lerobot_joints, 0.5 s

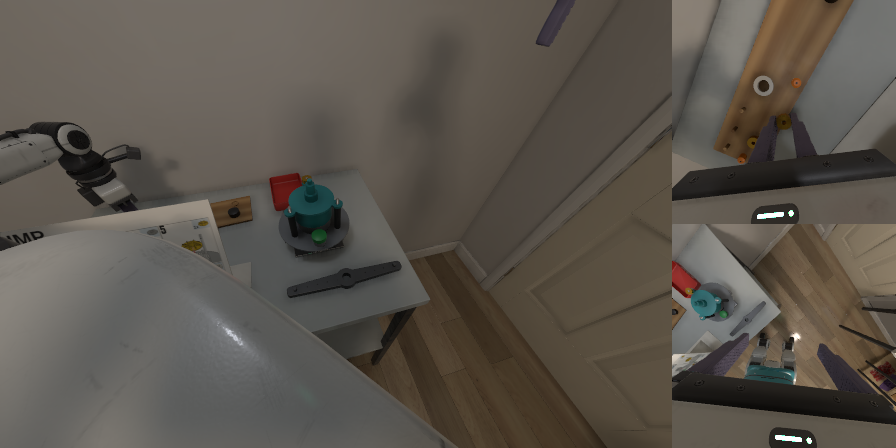R joints 147 -3 -124 45 153 -110 42, 439 -31 1335, 0 0 -100, 0 -100 0, 128. L joints 97 116 -105 82 88 -81 -34, 169 709 895, 0 1 -100, -1 -100 -1, 25. Torso joints 396. Base. Head 35 48. Camera 134 45 1363, 55 38 -74, 57 -82 0
{"right_j1.pos": 146.8, "right_j2.pos": -3.2, "right_j3.pos": -123.8, "right_j4.pos": 44.9, "right_j5.pos": 152.8, "right_j6.pos": -110.4, "right_j7.pos": 41.9, "right_grip.pos": 100, "left_j1.pos": 97.1, "left_j2.pos": 116.4, "left_j3.pos": -104.9, "left_j4.pos": 82.5, "left_j5.pos": 87.6, "left_j6.pos": -80.7, "left_j7.pos": -34.0, "left_grip.pos": 20, "t1.pos": 395.7, "forward.pos": 0.0, "left.pos": 0.0, "turn_left.pos": 0.0, "pan.pos": 34.9, "tilt.pos": 48.0}

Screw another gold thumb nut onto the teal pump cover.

{"right_j1.pos": 146.8, "right_j2.pos": -3.2, "right_j3.pos": -123.8, "right_j4.pos": 44.8, "right_j5.pos": 152.8, "right_j6.pos": -110.5, "right_j7.pos": 41.8, "right_grip.pos": 100, "left_j1.pos": 96.4, "left_j2.pos": 115.3, "left_j3.pos": -95.9, "left_j4.pos": 102.1, "left_j5.pos": 87.3, "left_j6.pos": -90.3, "left_j7.pos": 16.7, "left_grip.pos": 11, "t1.pos": 395.2, "forward.pos": 0.0, "left.pos": 0.0, "turn_left.pos": 0.0, "pan.pos": 34.9, "tilt.pos": 48.0}
